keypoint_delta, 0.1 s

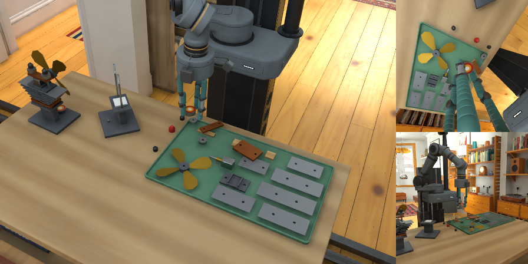R 8 748 921, -1 100 1, -65 -2 76, 42. Base. Camera 899, 2 67 74, 100 -3 0

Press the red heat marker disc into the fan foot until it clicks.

R452459512483499502518499504 B500500500
